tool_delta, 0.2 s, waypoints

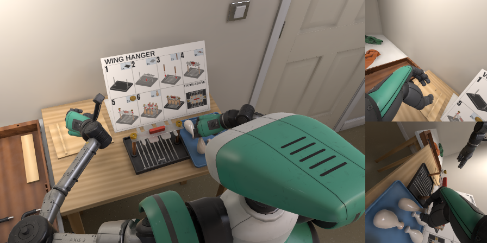R 155 1081 870, -17 86 48, -95 -2 -32, 6, tips 15 32 125, 16 62 126, 7 43 68, -10 41 60, -22 40 55. L -252 952 823, 12 64 76, 99 -1 -15, 29, tips 15 -24 124, 24 -69 125, 6 -69 125, -10 -40 66, -22 -40 60. Base. Camera 1166, 6 76 65, 100 -8 0

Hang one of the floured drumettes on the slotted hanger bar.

R472508449500496499494t501505499i501495499m500500500r500500500l500500500 L500500500500500500501t500500500i500500500m500500500r500500499l500500500 B500500500
